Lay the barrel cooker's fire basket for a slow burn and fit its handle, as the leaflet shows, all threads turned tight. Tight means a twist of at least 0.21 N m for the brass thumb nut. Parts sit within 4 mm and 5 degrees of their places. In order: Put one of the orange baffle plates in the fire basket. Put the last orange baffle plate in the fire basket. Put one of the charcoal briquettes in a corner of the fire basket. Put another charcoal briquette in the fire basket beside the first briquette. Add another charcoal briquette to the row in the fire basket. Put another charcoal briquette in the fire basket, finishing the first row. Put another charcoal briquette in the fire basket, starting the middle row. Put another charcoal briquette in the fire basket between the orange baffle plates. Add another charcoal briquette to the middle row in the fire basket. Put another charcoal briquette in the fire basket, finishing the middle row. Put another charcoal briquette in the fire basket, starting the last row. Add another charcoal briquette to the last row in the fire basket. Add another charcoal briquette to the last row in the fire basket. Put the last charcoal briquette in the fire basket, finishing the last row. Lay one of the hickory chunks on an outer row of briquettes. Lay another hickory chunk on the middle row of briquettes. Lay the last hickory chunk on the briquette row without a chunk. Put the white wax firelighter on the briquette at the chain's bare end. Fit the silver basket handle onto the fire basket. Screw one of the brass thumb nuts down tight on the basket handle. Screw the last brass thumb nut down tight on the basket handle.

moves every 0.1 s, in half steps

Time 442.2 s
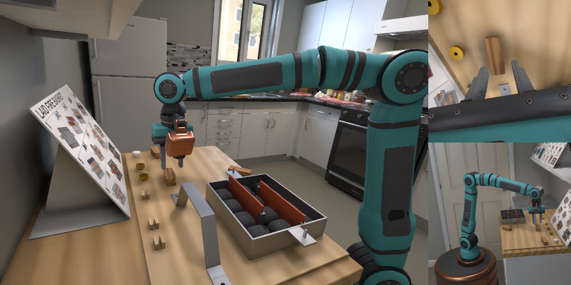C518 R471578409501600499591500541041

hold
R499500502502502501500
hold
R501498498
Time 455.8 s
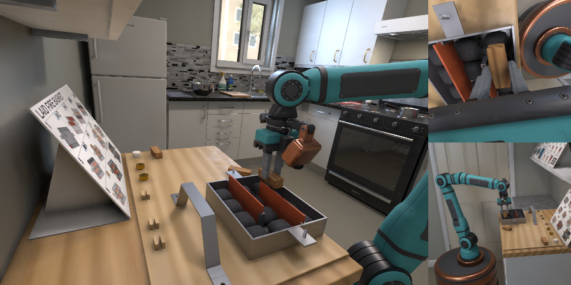C518 R541571392500600501588500547031

R502534501
hold
hold
hold
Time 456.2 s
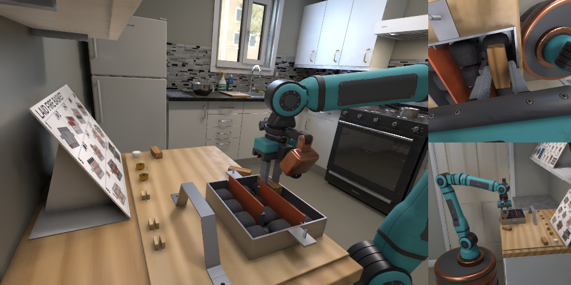C518 R541576392499600501589500546031

hold
R502498501500500500510
R502500501500500500504
hold
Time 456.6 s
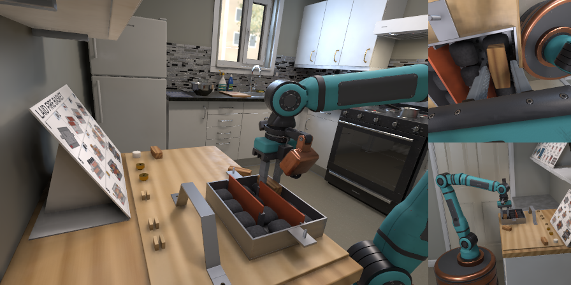C518 R541576392499600501589500546035

hold
R503498499
hold
hold
hold
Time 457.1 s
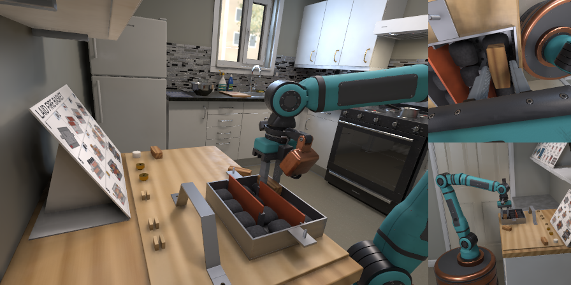C518 R542576392500600501589500546035

R501472503500506500500
R498450508500518500500
R494442517500542500500
R489452528500568500500
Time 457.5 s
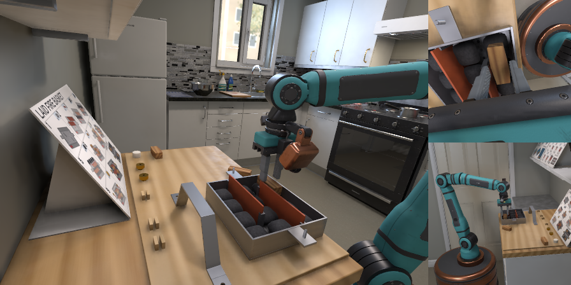C518 R541571393500600501592500540035

R485472535500588500500
R483484539499598502506
R484492540500602502500
R485496541500602502500
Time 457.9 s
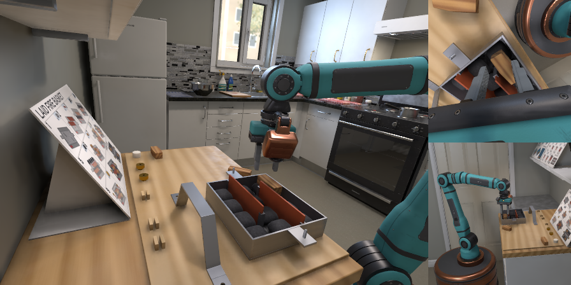C518 R539568398500600501600500494041

R485500541500602500500
R484500542500602500500
R483500542500602500500
R482500540501602502500
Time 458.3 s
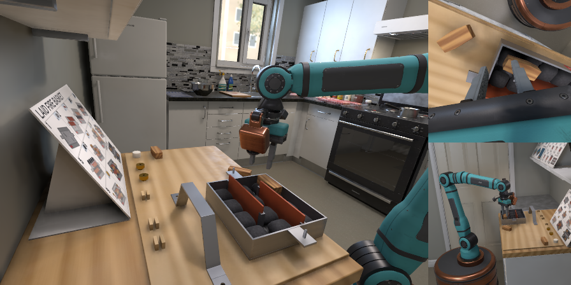C518 R536568404500600500583500444041

R480502542501604502500
R481504544501604501500
R480510548500604500500
R478514553500602500500
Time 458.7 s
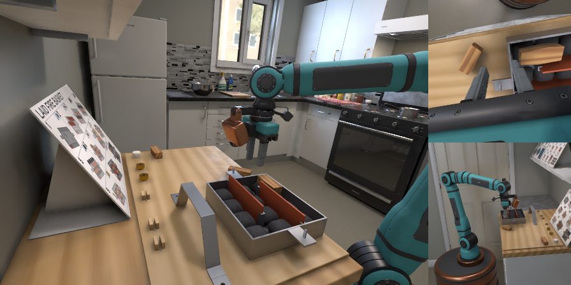C518 R533568410500600500548500412041

R475524559500602500500
R472532565499598502500
R470546568500584502500
R470552567500564502500
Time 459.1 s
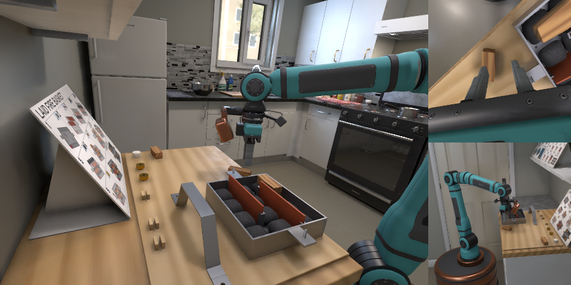C518 R529572419500600500497500400041

R480542550502538500500
R487528531
hold
hold
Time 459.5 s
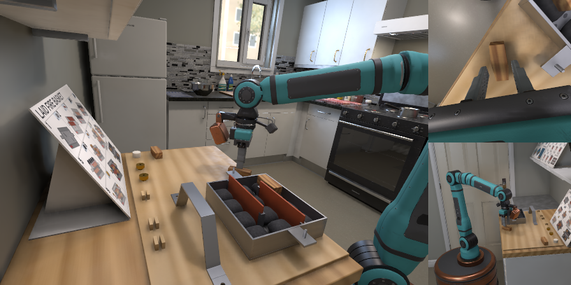C518 R526579426500600500476500403041

hold
R502498500
R502500500
R501516498500504502500
R501534498499506502500
